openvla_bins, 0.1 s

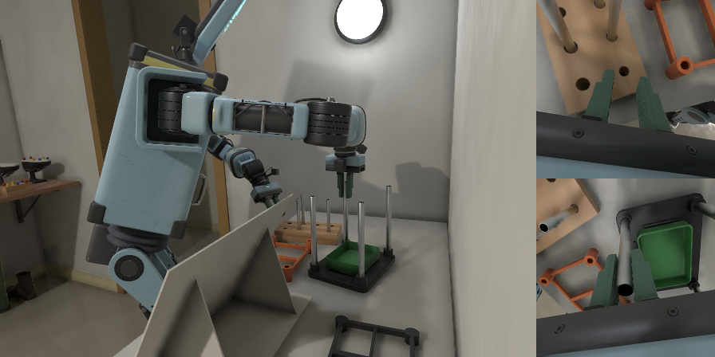R 242 48 1040, 5 98 19, 79 8 -61, 15. L 39 131 1230, 48 80 -37, -77 18 -62, 26. Base. Camera 1176, -6 -98 -19

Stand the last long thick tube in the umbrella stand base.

128 128 128 128 128 128 1 128 128 128 128 128 128 60 128 128 128
